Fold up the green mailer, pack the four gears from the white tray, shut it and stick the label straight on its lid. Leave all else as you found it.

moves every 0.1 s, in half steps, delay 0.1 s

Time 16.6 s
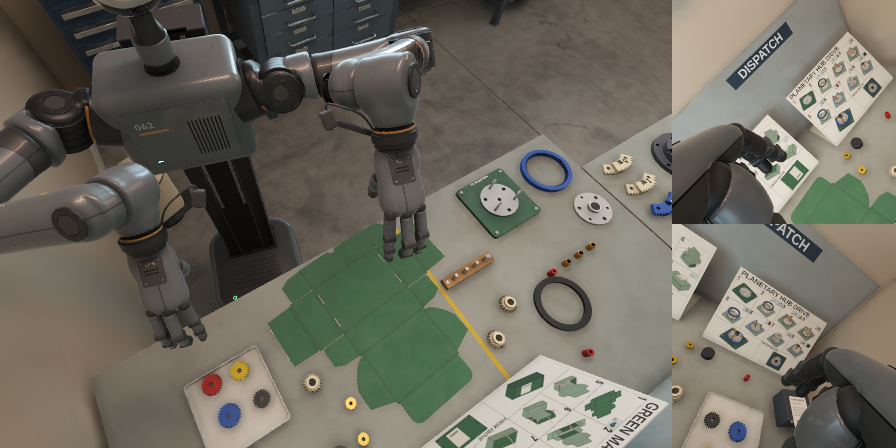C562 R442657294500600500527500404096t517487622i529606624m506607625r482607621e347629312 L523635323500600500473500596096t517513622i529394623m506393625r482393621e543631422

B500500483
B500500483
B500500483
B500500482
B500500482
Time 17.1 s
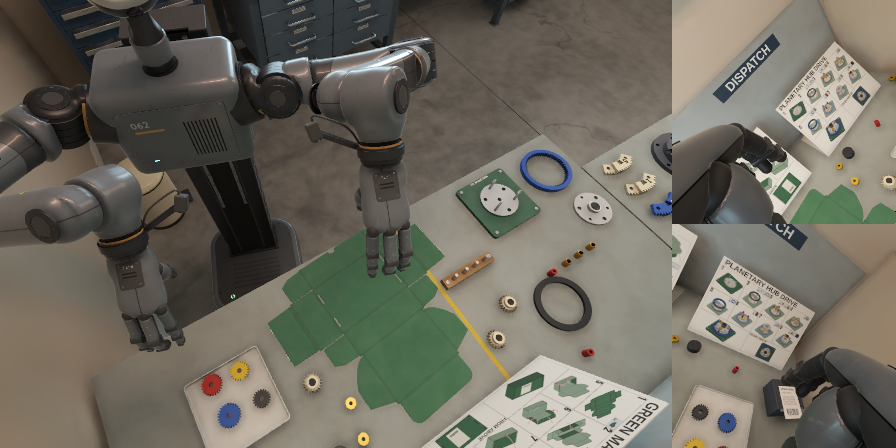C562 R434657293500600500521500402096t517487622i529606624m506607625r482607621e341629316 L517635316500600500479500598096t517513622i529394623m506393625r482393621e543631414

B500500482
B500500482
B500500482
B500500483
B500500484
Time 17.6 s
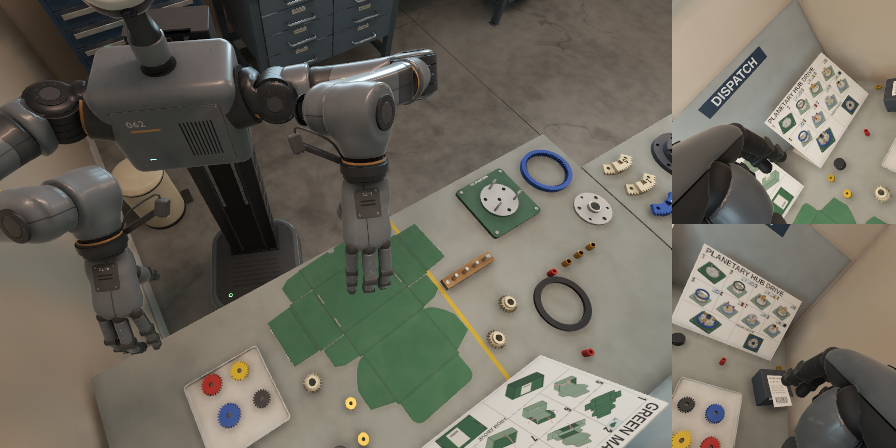C562 R425657292500600500514500401096t517487622i529606624m506607625r482607621e334629322 L510635310500600500486500599096t517513622i529394623m506393625r482393621e542631405

B500500485
B500500486
B500500487
B500500488
B500500489
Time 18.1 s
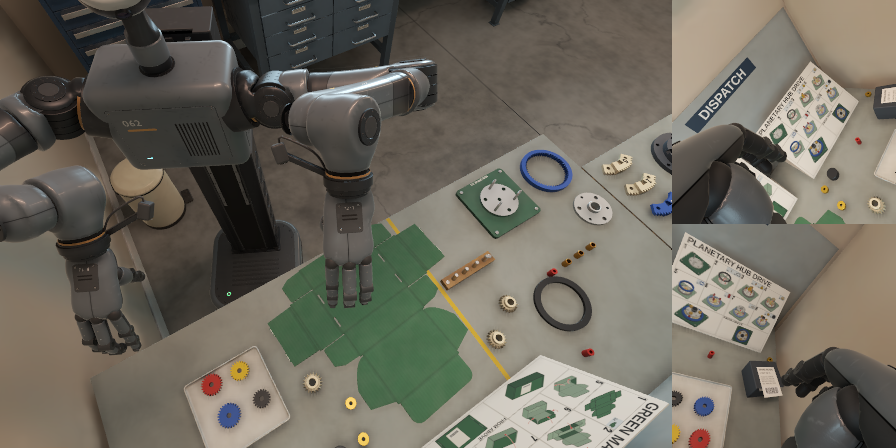C562 R418657291500600500509500400096t517487622i529606624m506607625r482607621e329629326 L504635305500600500491500600096t517513622i529394623m506393625r482393621e542631398

B500500490
B500500491
B500500493
B500500495
B500500496
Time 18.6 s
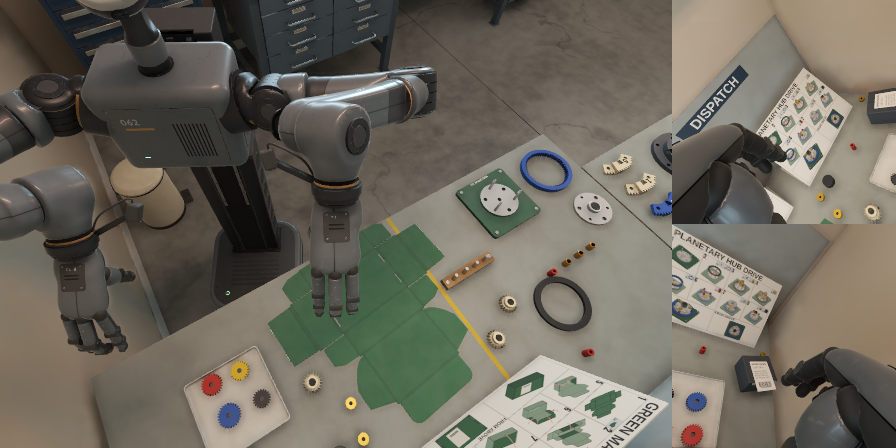C562 R414657291500600500505500400096t517487622i529606623m506607625r482607621e326629329 L500635301500600500495500600096t517513622i529394623m506393625r482393621e541631393

hold
hold
hold
hold
hold
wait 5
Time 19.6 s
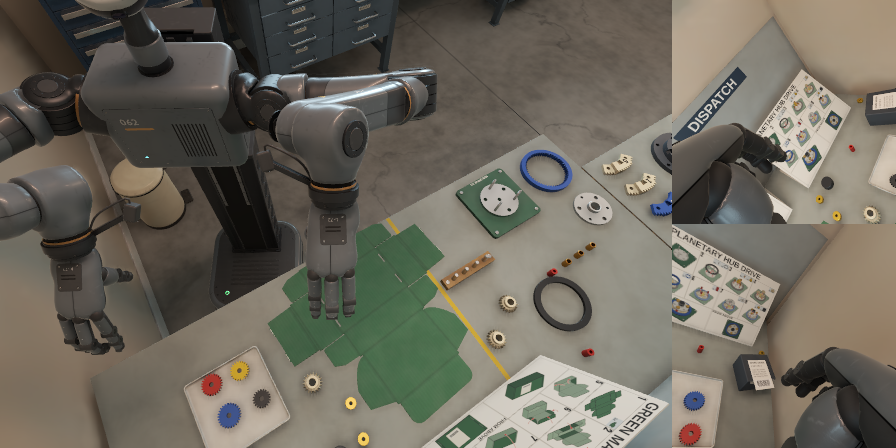C562 R413657291500600500505500400096t517487622i529606624m506607625r482607621e325629330 L499635301500600500496500600096t517513622i529394623m506393625r482393621e541631392

hold
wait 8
B497500497
B489500489
B477500478
L497496508 B465501467
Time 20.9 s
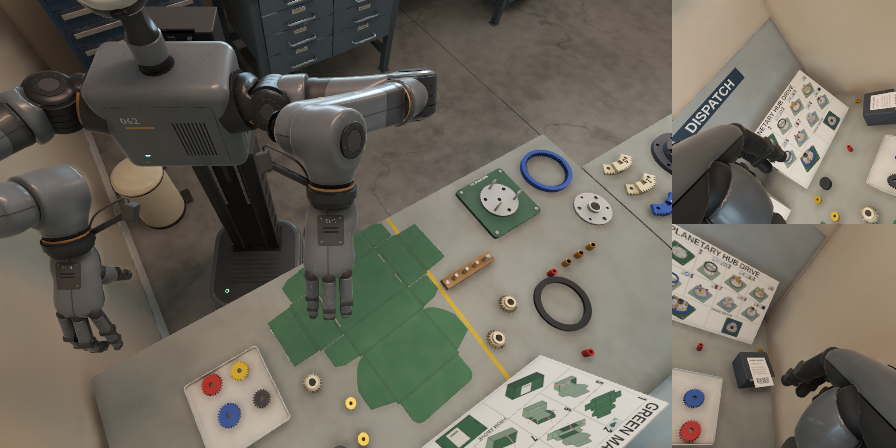C562 R411657293500600501503501400096t517487622i529606623m506607625r482607621e324629332 L497635301500600500497500600096t517513622i529394623m506393625r482393621e540631393

R494494513 B455502458
B447502450
R497496508 L497496508 B441503446
B436504442
R503500501 B433504439
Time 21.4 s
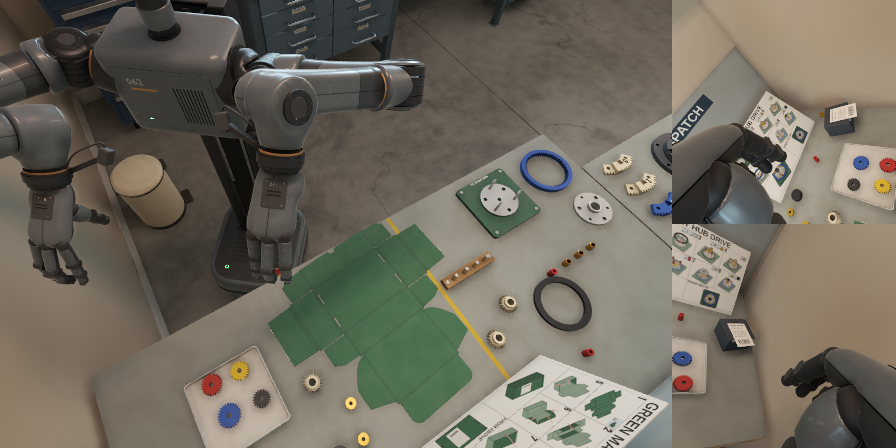C562 R390657323500600500485500401096t517487622i529606623m506607625r482607621e313629372 L476635316500600500515500599096t517513622i529394623m506393625r482393621e536631398

B434504441
B435504442
B439503445
B445503451
B453502458
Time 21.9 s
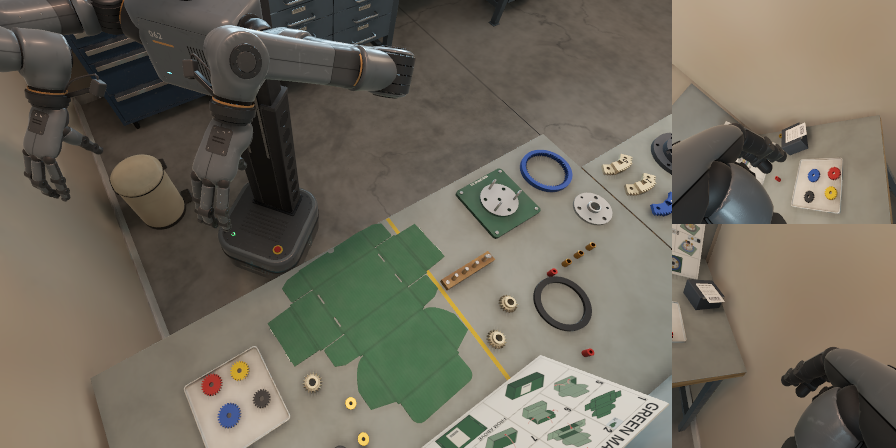C562 R372657366500600500464500407096t517487622i529606623m506607625r482607621e307629431 L455634340500600500536500593096t517513622i529394623m506393625r482393621e530631406

B462502466
R501502491 B473501477
B484501487
R501504491 L501504491 B494501498
B501501506
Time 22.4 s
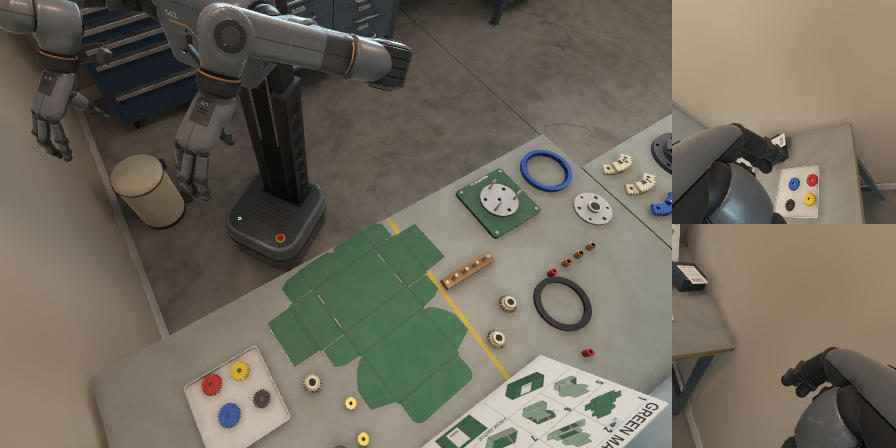C562 R368656386500600499455500411096t517487622i529606623m506607625r482607621e310629461 L448634352500600500545500589096t517513622i529394623m506393625r482393621e529631411

B503501515
B503501524
L503498503 B503501534
R504496505 B504501544
R505498502 B504501552
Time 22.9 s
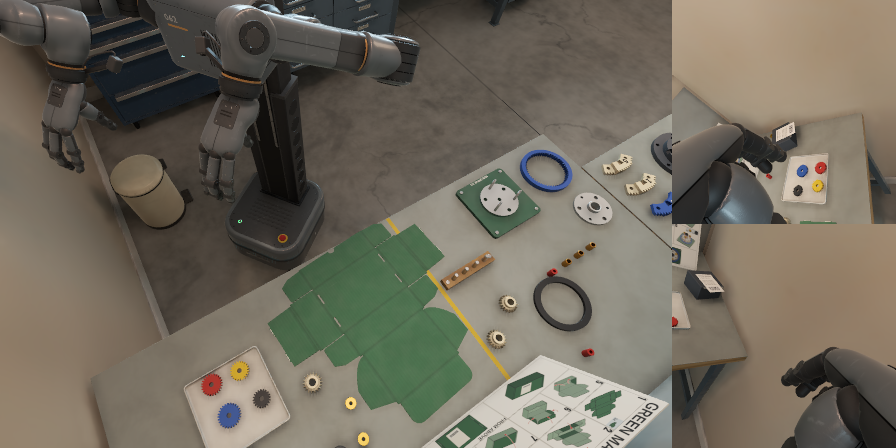C562 R377657379500600500463500407096t517487622i529606623m506607625r482607621e312629452 L459635352500600500537500593096t517513622i529394623m506393625r482393621e534631417

L504502499 B505501558
B506501564
R501500497 B507501569
B507501573
B507501577
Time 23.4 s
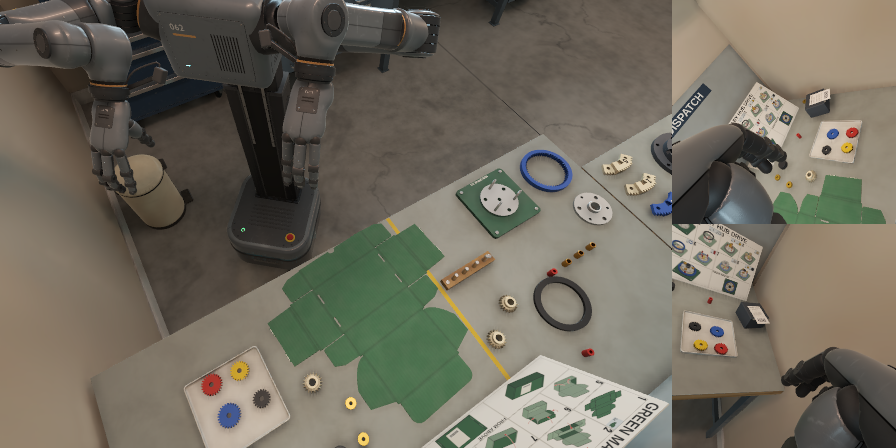C562 R405657366500600500486500401096t517487622i529606623m506607625r482607621e324629423 L491635360500600500514500599096t517513622i529394623m506393625r482393621e548632439

B507501580
B507501582
L503500501 B507501581
L501500502 B507501581
B507501579
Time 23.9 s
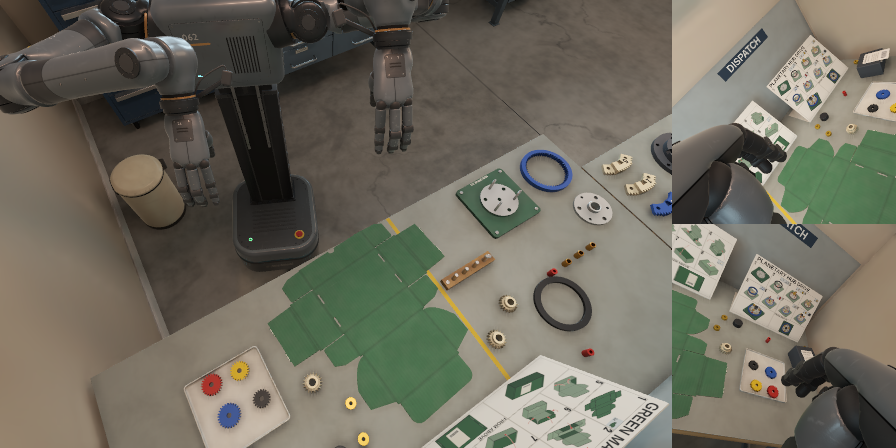C562 R443657361500600500517500401096t517487622i529606623m506607625r482607621e349629391 L528635381500600500484500599096t517513622i529394623m506393625r482393621e557632473

B507501576
B506501572
B505501566
B505501560
B505501554
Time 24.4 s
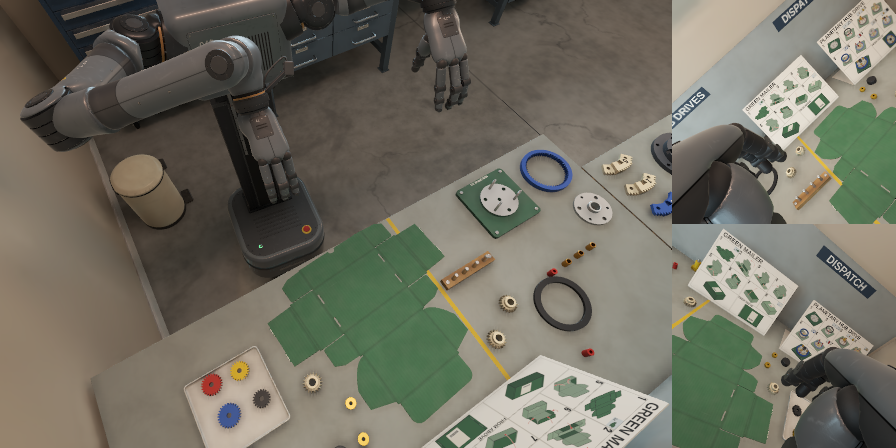C562 R478657366500600500542500409096t517487622i529606623m506607625r482607621e379629369 L553635408500600500458500591096t517513622i529394623m506393625r482393621e557632505

L497498499 B504501547
R497500499 B503501538
L497500499 B502501529
L497500499 B501501520
L497500497 B501501511
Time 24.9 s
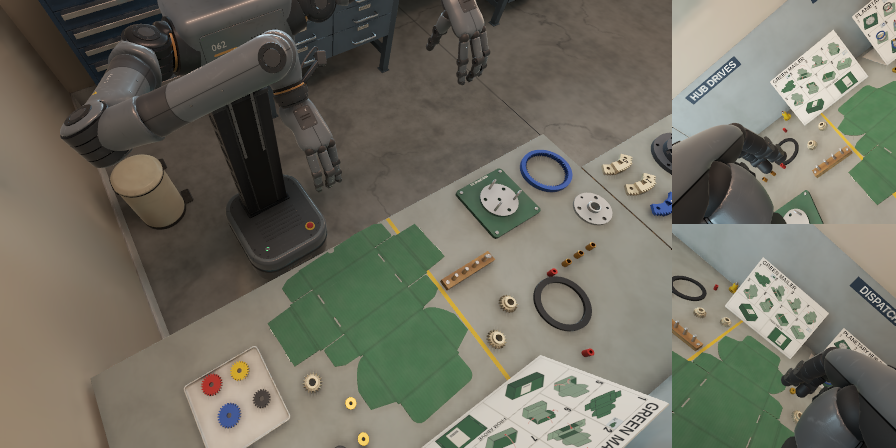C562 R495657372500600500555500417096t517487622i529606623m506607625r482607621e399629360 L564635425500600500445500584096t517513622i529394623m506393625r482393621e553632524

R495500498
hold
hold
hold
hold
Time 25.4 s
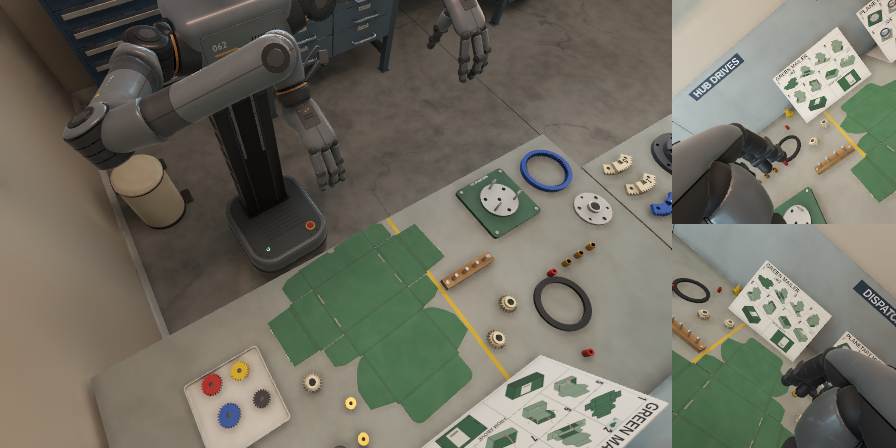C562 R496657372500600500556500417096t517487622i529606623m506607625r482607621e401629360 L564635425500600500444500583096t517513622i529394623m506393625r482393621e552631526

B500500500
Lm500507500r500502500
Lm500533495r502520501
Lm500555474r504551488
Li500501500m500551458r505562459
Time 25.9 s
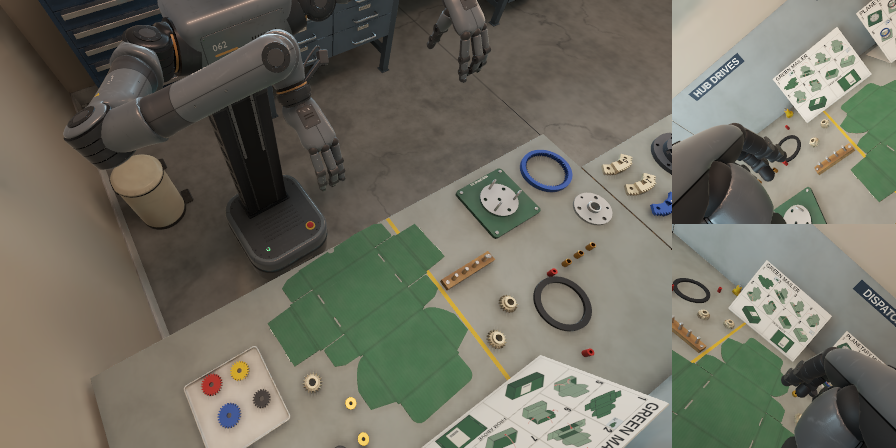C562 R496657373500600500556500417096t517487622i529606623m506607625r482607621e401629360 L564635426500600500444500583091t517513622i529394623m506415623r483406622e552631526

Lm500528461r503543450
Lm500509478
Lm500503492r500502485
Lm500501495r500501494
Lm500500496r500499495
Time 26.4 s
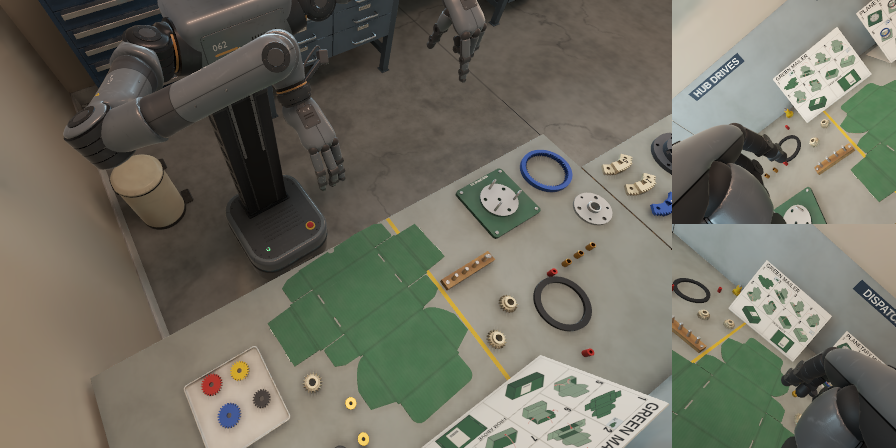C562 R496657373500600500556500417096t517487622i529606623m506607625r482607621e401629360 L564635426500600500444500583071t517513622i529395624m506457578r487461571e552631526

Rm500493500r500499500
Rm500467495r502480501
Rm500445474r504449488
Ri500499500m500449458r505438458
Rm500472461r503458448
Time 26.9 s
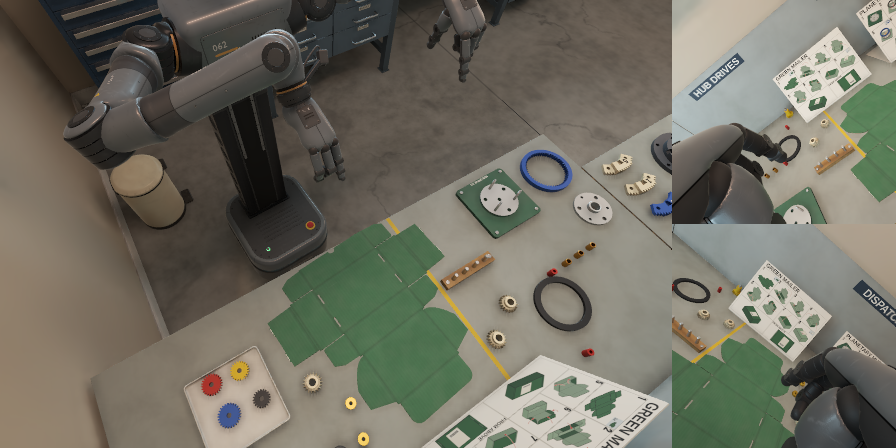C562 R496657373500600500556500417079t517487622i529606624m506561610r485568616e401629360 L564635426500600500444500583071t517513622i529395624m506456575r487459567e552631526

Rm500491478r501485461
hold
Rm500499495r500500495
Rm500500496
R501500502502500499500
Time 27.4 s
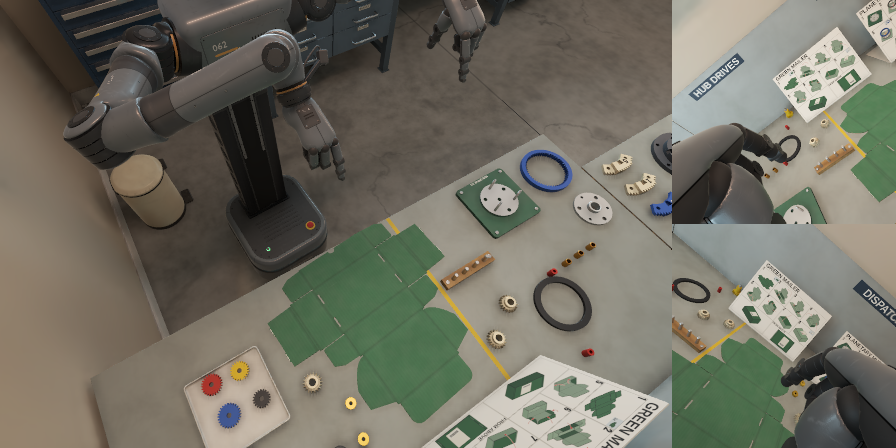C562 R496657373500600500556500417071t517487622i529605624m506544577r487540568e401629360 L564635426500600500444500583071t517513622i529395624m506456575r487459567e552631526

R504502505505502496500r500500499
R508506510512506493500
R513508517519508488500e497506499
R517510521525510486500e497508499
R521510526531514481500e499516498
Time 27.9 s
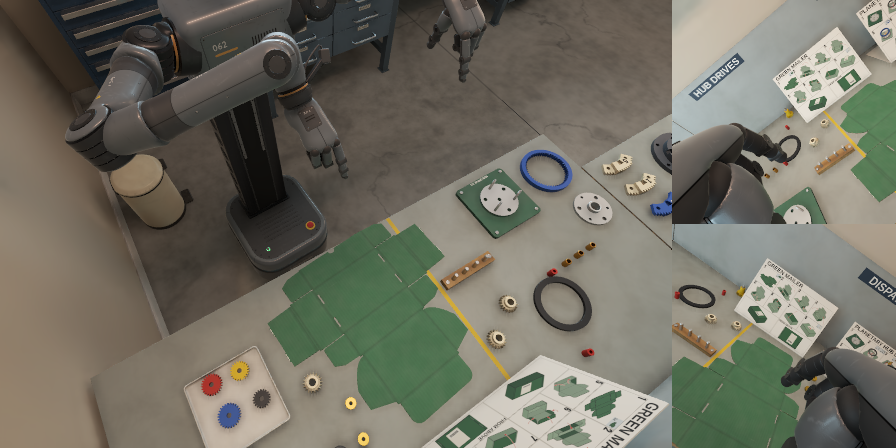C562 R498658376507599511553505415071t517487622i529605624m506544575r487540567e401630359 L564635426500600500444500583071t517513622i529395624m506456575r487459567e552631526

R525508531539520479500e497518497
R528506534547524478500e497520497
R531502537555528477500e497526497
R534498538563532476500e495526498
R538490537571538477500e495526498
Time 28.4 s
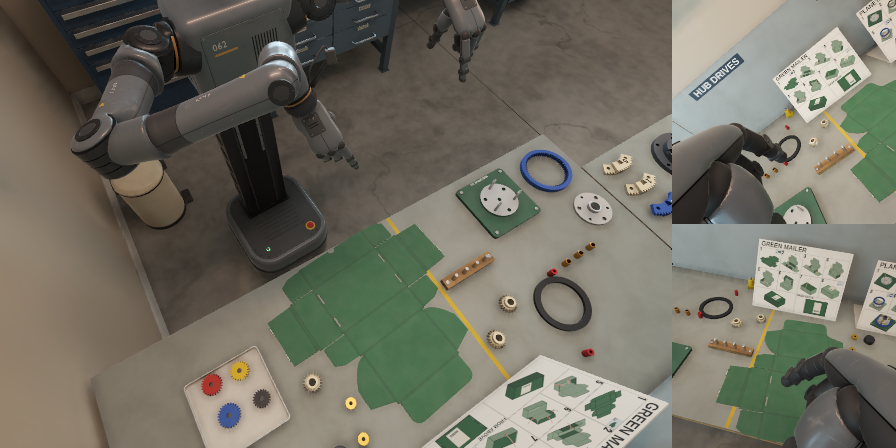C562 R507659386532583546538534414071t517487622i529605624m506544575r487540567e400635359 L564635426500600500444500583071t517513622i529395624m506456575r487459567e552631526

R538482532578542479500e497532499
R538476526585548480500e493538498
R537468514592552484500e491536499
R537462501601554489500e494536500
R535462486607556493500e490540502
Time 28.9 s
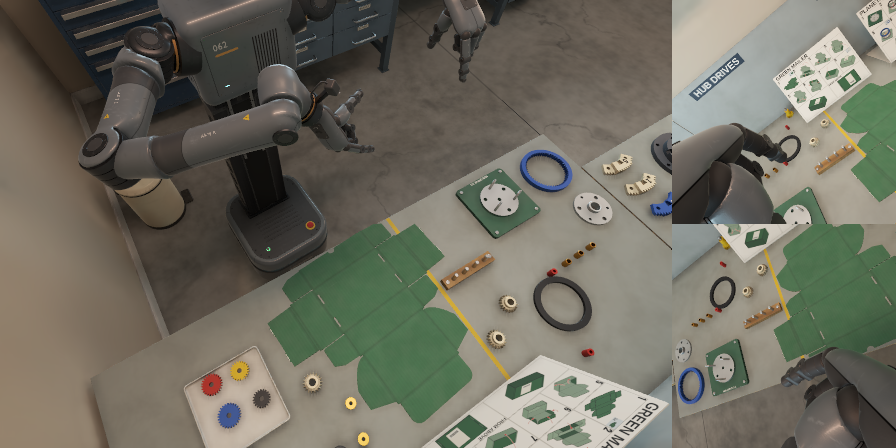C562 R518651393569527568516585450071t517487622i529605624m506544575r487540567e399643358 L564635426500600500444500583071t517513622i529395624m506456575r487459567e552631526

R535462467614560497500e486546503
R532466449620560501500e489544504
R527472432626558505500e487542505
R522482417631556507500
R515494400636556508500
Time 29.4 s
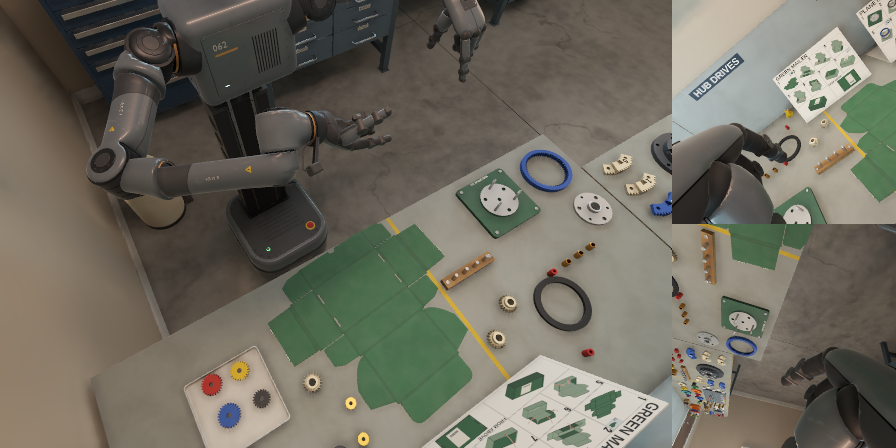C562 R528640379595475517514586549071t517487622i529605624m506544575r487540567e396654359 L564635426500600500444500583071t517513622i529395624m506456575r487459567e552631526

R508506386639556505500
R499518359647560499500
R487530333642566490500
R471540318623570485500
R453546321600572481500
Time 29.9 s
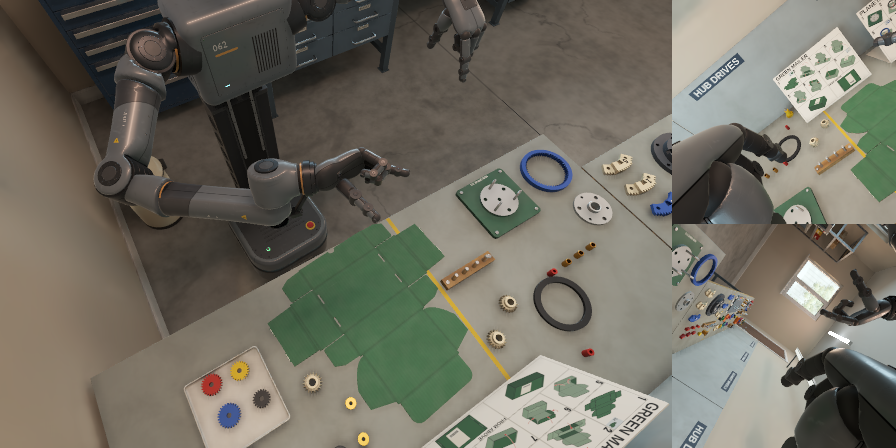C562 R527645339583504444556483581071t517487622i529605624m506544575r487540567e392666362 L564635426500600500444500583071t517513622i529395624m506456575r487459567e552631526

R438556329586574480500
R429568343582572479500e491524510
R423580360584570478500e501532513
R427596382591566476500
R435610409597562473500
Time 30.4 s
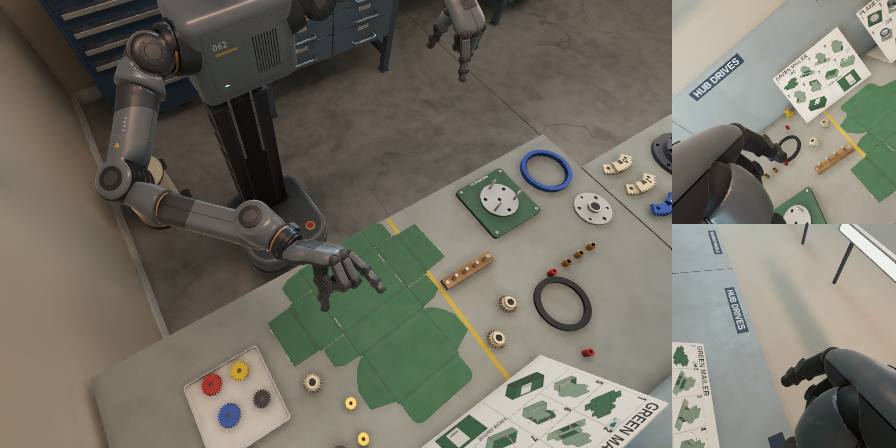C562 R508665296543552426574433495071t517487622i529605624m506544575r487540567e389672365 L564635426500600500444500583071t517513622i529395624m506456575r487459567e552631526

R447616441593558475500
R458618469588554477500e523522510
R465614492582548479500e523520508
R471604507575542484500e520518507
R477598519568538489500e520516507
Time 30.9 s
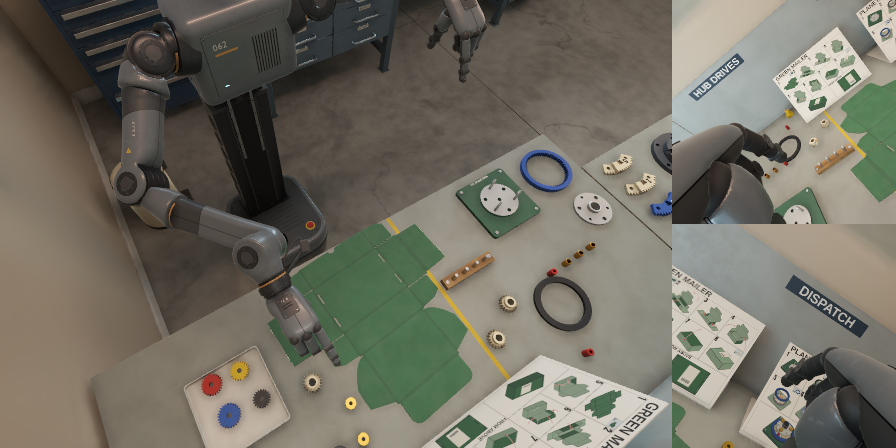C562 R496697287533590471538460417071t517487622i529605624m506544575r487540567e394679368 L564635426500600500444500583071t517513622i529395624m506456575r487459567e552631526

R483582528559532492500e518512508
R486570531550526496500e516510507
R491558531542522499500e513508506
R491546527534518500500
R496532523525512499500
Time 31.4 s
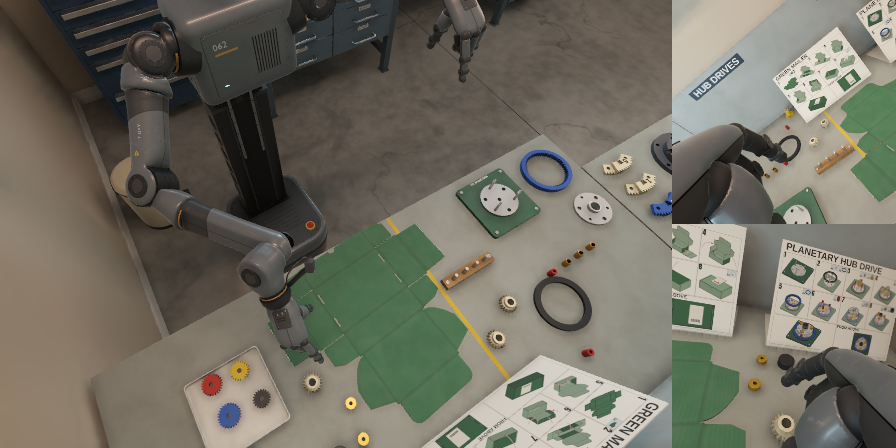C562 R492718295536593509512505401071t517487622i529605624m506544575r487540567e398683370 L564635426500600500444500583071t517513622i529395624m506456575r487459567e552631526

R497520514517508500500
R498510507509504501500
hold
hold
hold
L501534474497494503500t500499500
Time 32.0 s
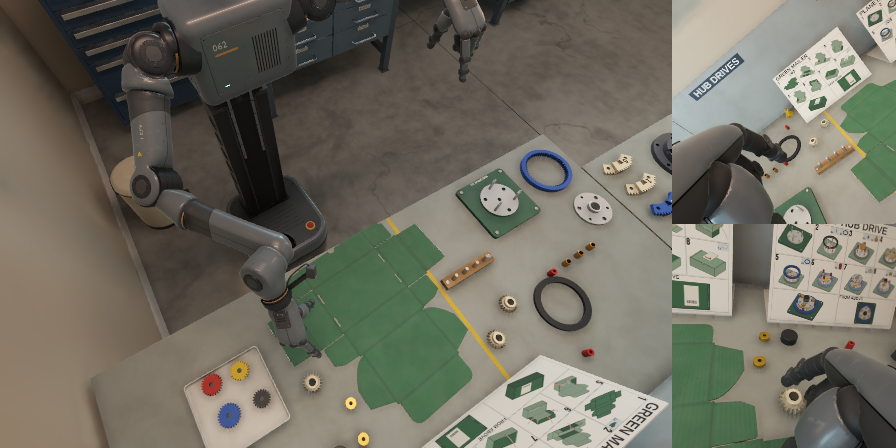C562 R491722298537591517507515401071t517487622i529605624m506544575r487540567e400684370 L564635426500600500444500583071t517513622i529395624m506456575r487459567e552631526

L503568447495486508500t500498501i500501501
L505582434495482510500
L506582431493482509500i500502501
R500502500 L502582428493484509500
L501584431493484509500t500499501i500502501
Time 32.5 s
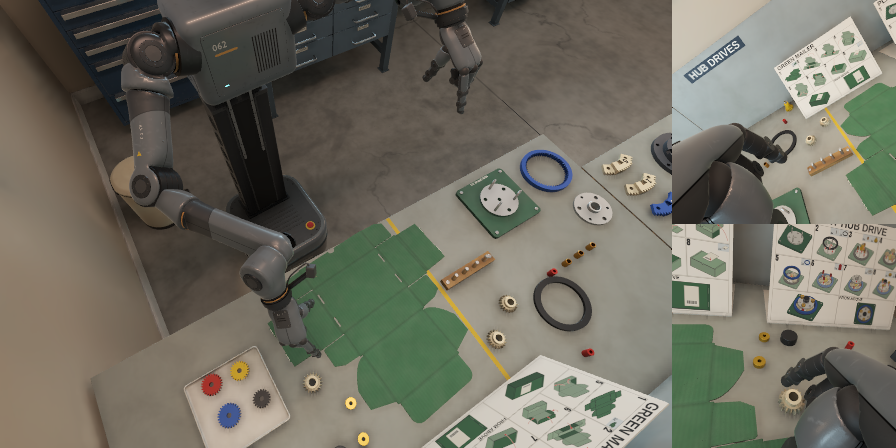C562 R491721298537591517507515401071t517487622i529605624m506544575r487540567e400684370 L565650413494600496435499576068t517511622i529396624m506456575r487459567e555632520

L500582434493484509500
L501582435493484509500t500498500i500502500
L500580434493484509500i500501500
L500582434493484509500t500499501i500501500
L503582435495484508500
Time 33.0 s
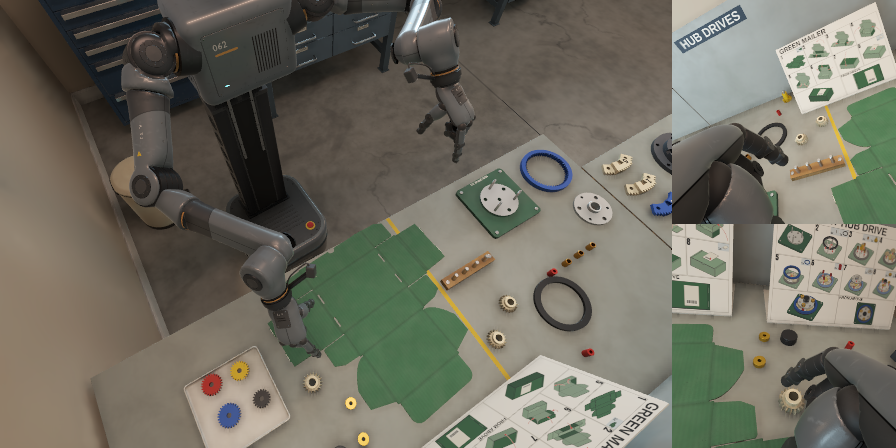C562 R491721298537592517507515401071t517487622i529605624m506544575r487540567e400684370 L565672395485598489424496565064t517509623i529399625m506456575r487459567e560650505

L503582435495482508500t500499501i500501500
L503580435493482509500i500501500e493546447
L503582435492484507500t500498500e489544449
L503582435492484507500t500494501i500505501m500500499e485546444
L503580435493484509500t500498500i500502500m500500501e481546445
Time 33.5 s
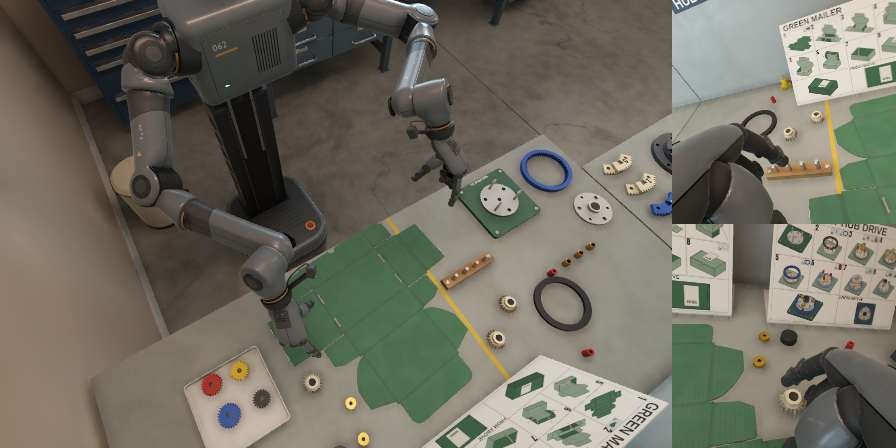C562 R491721298537592517507515401071t517487622i529605624m506544575r487540567e400684370 L566694377479596482416491553062t517507624i528400625m506456575r487459567e559663490

L503580435493482509500t500496501i500505501m500500499e476544443
L503580435493482509500t499500500i500500499m500500501e473540442
L503580435493482509500t500497500i500503500m500500499
L505574440492484507500t499501499i500498499m500500501
L503546463495490504500t500502499i500498500
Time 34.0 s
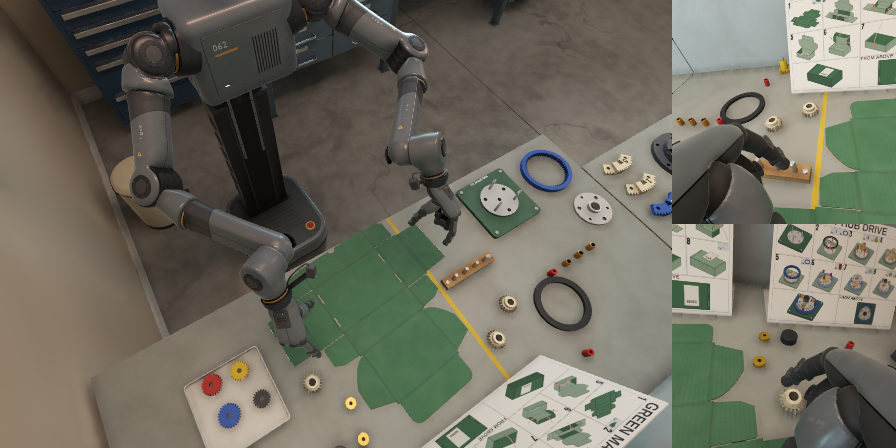C562 R491722298537592517507515401071t517487622i529605624m506544575r487540567e400684370 L567715359473592473409486540056t517503624i528405625m506456575r487459567e552674474

hold
hold
hold
hold
hold
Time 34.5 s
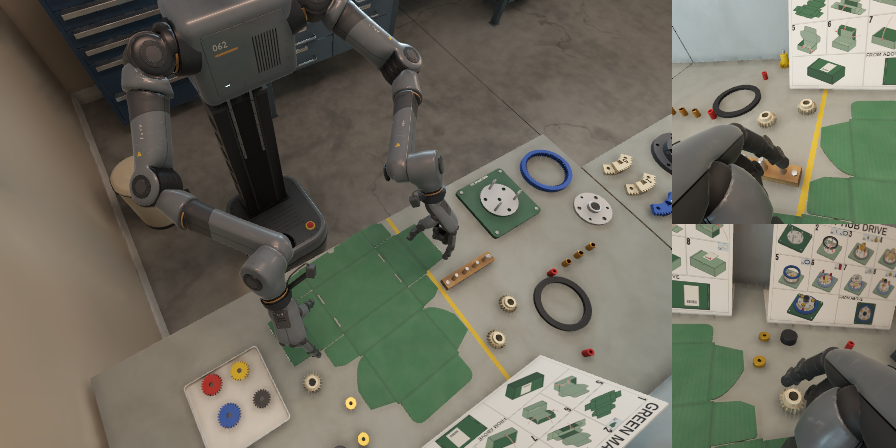C562 R491721298537591517507515401071t517487622i529605624m506544575r487540567e400684370 L567721354473591470408485536058t517504623i528403625m506456575r487459567e549677469

R502526499t500502501i500498501 L501532497
R502552499i500496502 L502564499
R502566499i499494502 L503580501
R502564499t500509503i499486503m500500498r500500498 L502576499
R502562499499500498500t500506501i500498500m500499500r500499500 L500572500e484520493
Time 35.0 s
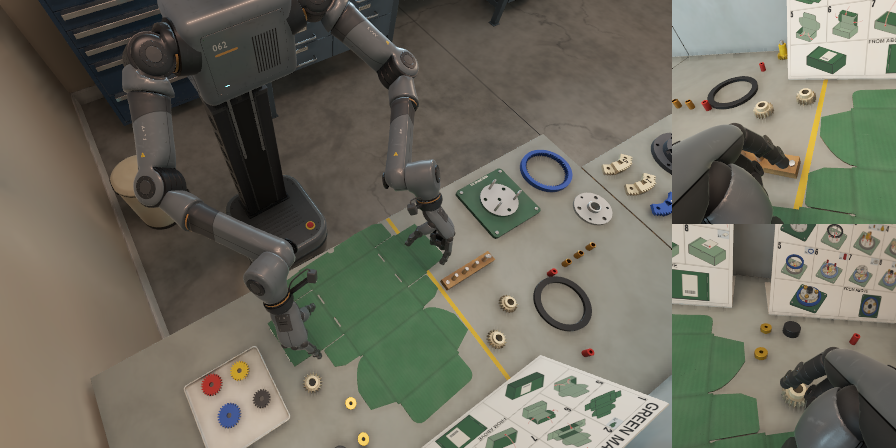C562 R492730298537591517507515401067t517489622i529601625m506544575r487540567e401686372 L567732354473591470408484536058t517505623i528403625m506456575r487459567e547681468

R500560500t500514503i500496501m500500499r500500499 L500564500e484516493
R501556502t500501500i501509498m500500501r500500501 L500552500e486514492
R500550500t500503500i501503499 L501542502
R500542500t500515501i499488501m500500498r500500499 L503530501
R500534500t501532500i498471501m500500497r500500497 L503522501
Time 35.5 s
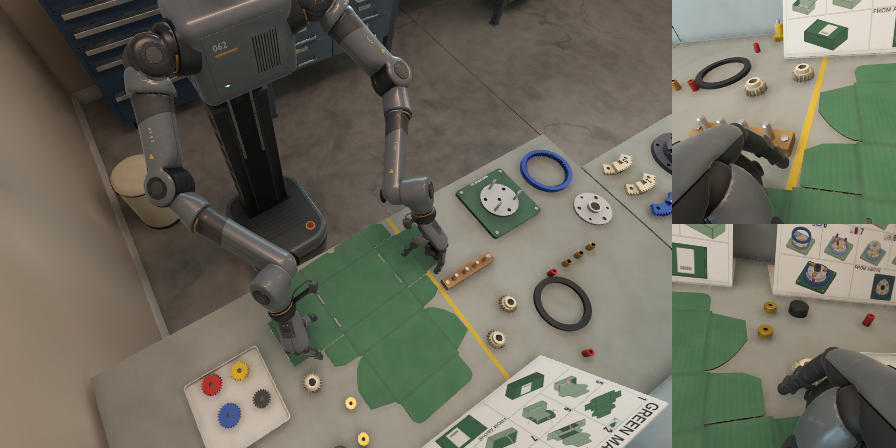C562 R492746298537591517507515401054t517499625i528595627m506544575r487540566e405690375 L567748354473591470408484536058t517505623i528403625m506456575r487459567e543685466

R500526500t500493498i501507497m500500501r500500501 L500516500
R500518500t500495500i501509499m500500501r500500501 L498512501
R498508501t499497498i500505497m500500502r500500502 L498506501
R498504501t500502499i500498497
Rt500495498i501503496
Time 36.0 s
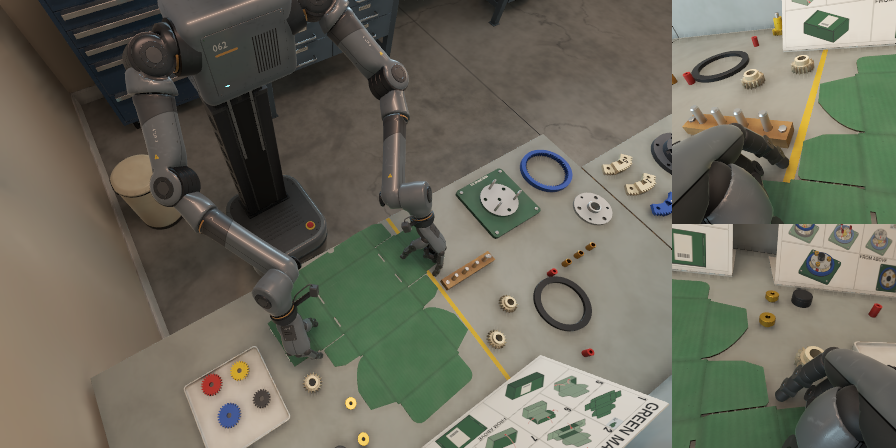C562 R492752298538591516507515401040t517508625i527586627m506544574r487540566e407691376 L568752354473591470408484536058t517505623i528403625m506456575r487459567e541687465

Rt500486499i501514497
Rt500487500i502518499
Rt500491500i502515499 Li500501500
R500504500i501510499 L500504500
R500508500i500500501 L500508500
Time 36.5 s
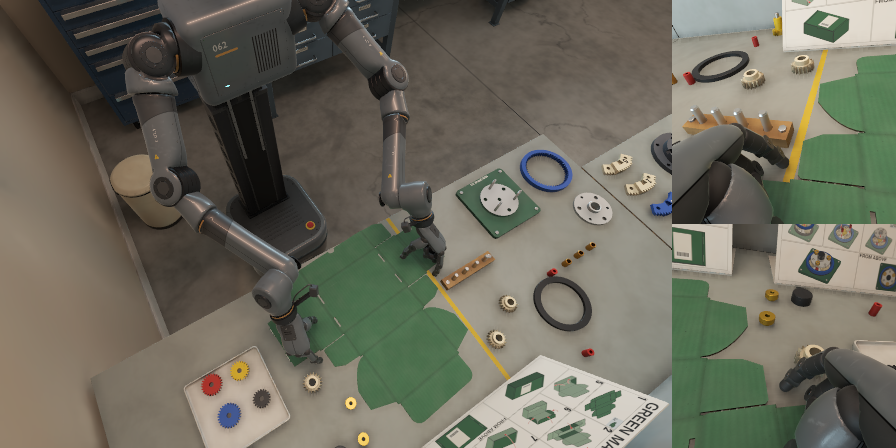C562 R492752298537591517507515401059t517497624i528600624m506544575r487540567e407691376 L568752354473591470408485536058t517505623i528403625m506456575r487459567e541687465

R500508500i500497502 L500510500
R500508500i499495502 L500510500
Ri499494501
Ri499493501
Ri499492501
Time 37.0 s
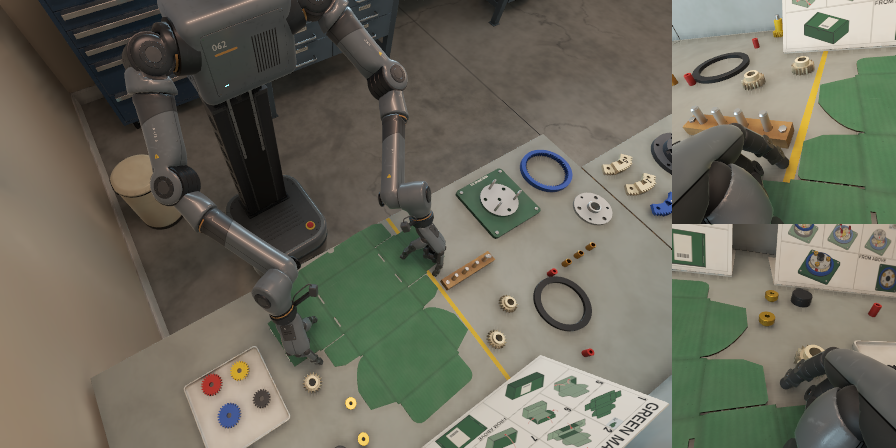C562 R492753298538591516507514401060t517496624i529601624m506544575r487540567e407691376 L568753354474591469408486536058t517505623i528403625m506456575r487459567e541687465

R500508506 L494508502
R499506515i499493501 L487506505
R500504522i499493501e481504501 L481502505
R499502524e481502501 L477500507
R493502531 L478500515501502502500
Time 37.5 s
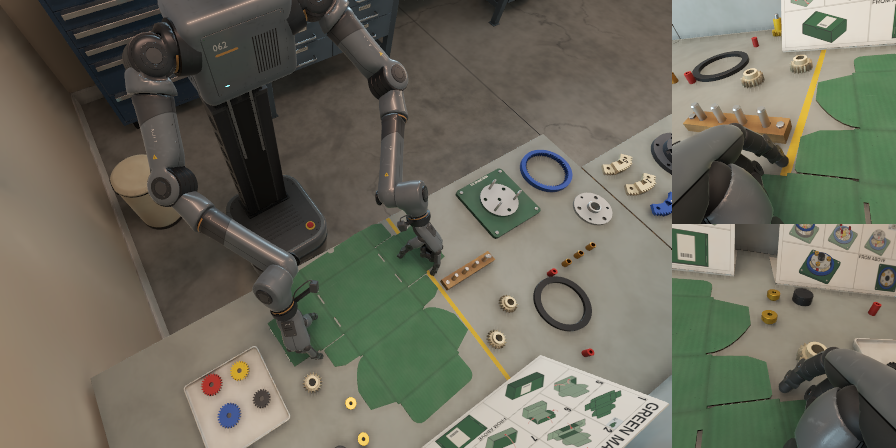C562 R492752301538591515507514401057t517495624i528596625m506544575r487540567e405692377 L565753355474591469408485536059t517505623i528402625m506456575r487459567e541688467

R484502542503502501500 L481500524501506502500i500503501
R478502549503506501500 L486502531501508502500
R479504551503508501500i500498501 L490502530501508502500
R479504551500508500500i500499501 L492502529501508502500
R477504552500508500500 L492502529501508502500
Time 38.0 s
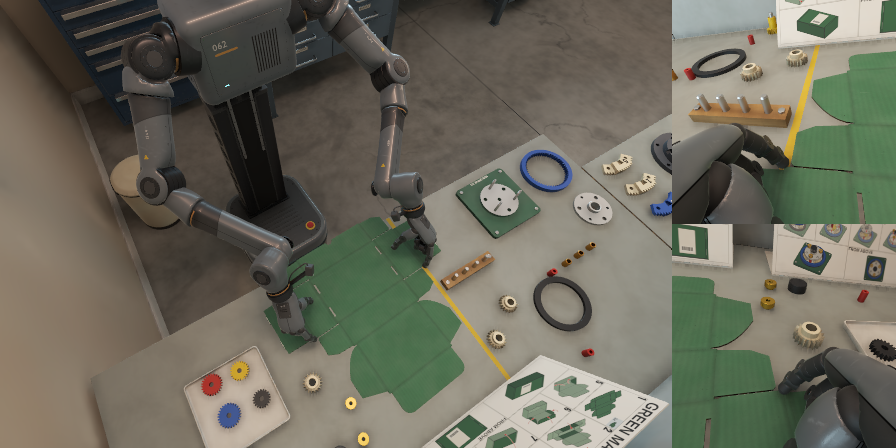C562 R488752312538591514502514401057t517495624i528595625m506544575r487540567e395697381 L561752362472591471410485541059t517505623i528403625m506456575r487459567e543689474

R476504550 L487504533i500503500
R477504547i500499500 L480504538
R476504543503500501500 L473504542e509500541
R473504540 L471504541
R468504538i500499500e458502514 L467504536
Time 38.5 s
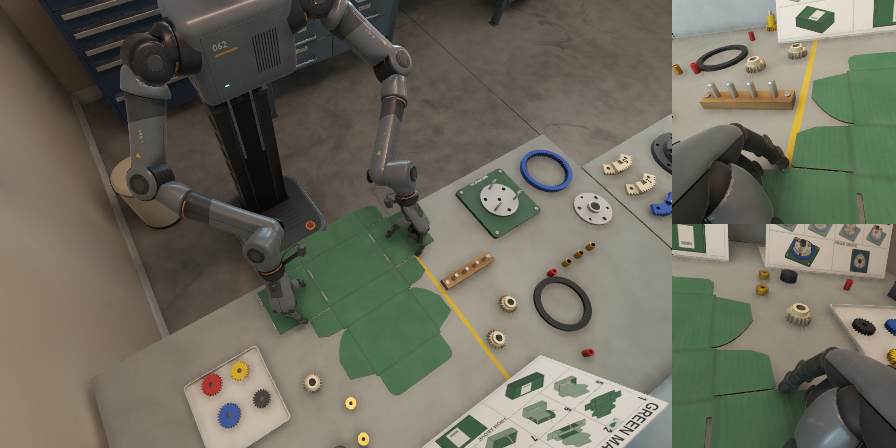C562 R482752324539591512499514401058t517495624i528596625m506544575r487540567e385702387 L557752371471591471411486543058t517505623i528403625m506456575r487459567e546689484

R466504534 L465502533
R467504530 L464502529
R466504528i500499500 L465504526i500503501
R469504525 L470504522
R474504521 L473502519
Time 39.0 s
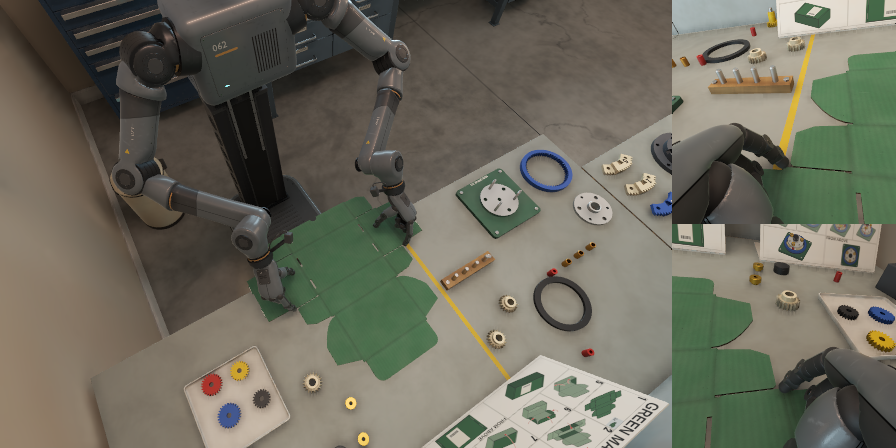C562 R473752332539591513499514401058t517495624i528597625m506544575r487540567e374702392 L548752379472591471411486543059t517505623i528403625m506456575r487459567e545690493

R482494509i500499500 L482492509500504500500
R494480496 L496476495500510496500
R503472486504500499500 L504468488498518490500i500501500
R506472483505502496500i500501500 L503472490497526482500i500498499e517476500
R504474483506504493500 L498482494496530478500
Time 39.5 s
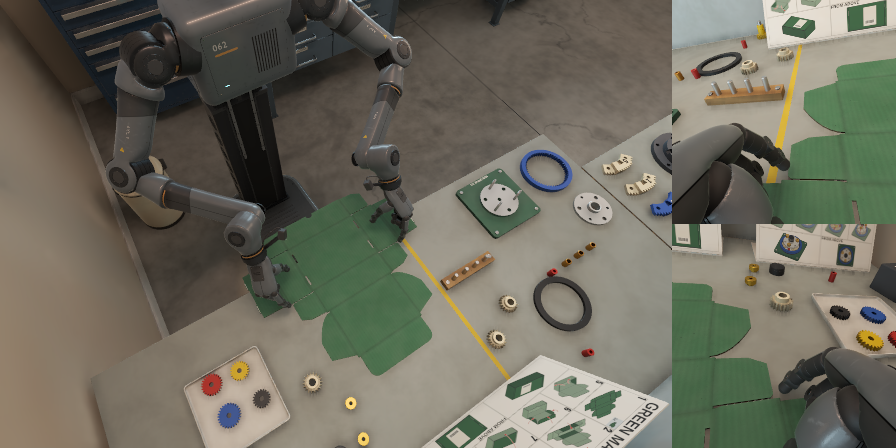C562 R471748332540591514499516401058t517495624i528596625m506544575r487540567e371701393 L546747380474593473415491551057t517505623i528406625m506456575r487459567e547689495

R501478485508504493500 L495490498494530479500m500500499
R500482483509504490500 L493494498495532481500t500501500i500498500
R500484483509506490500 L493494498497532480500t500499500i500501500
R502486482509506490500 L495494498496530478500t500501500i500499500
R502486482509504490500 L494496500494530479500t500499500i500501500
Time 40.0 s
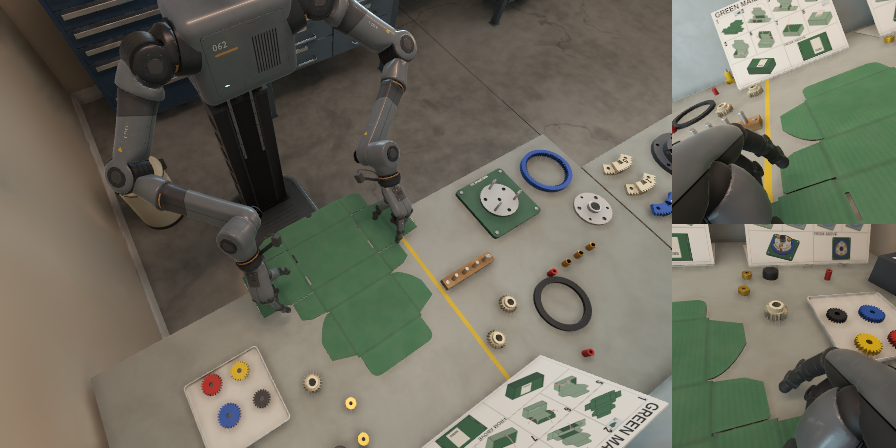C562 R471743328548586519496523403058t517495624i528597625m506544575r487540567e371700391 L545745379486596475433509574058t517504623i528404625m506456575r487459567e549685497

R500486483509504490500e498492490 L494496500494530479500t500501500i500498500
R500486483509506490500e497492493 L494496500495530481500t500499500i500501500
R499484481508506488500 L494496500495532481500t500501500i500499500
R500484483509506490500 L494496500496530478500t500500501i500501500
R500486483509506490500 L494496500496530478500t500502500i500498500
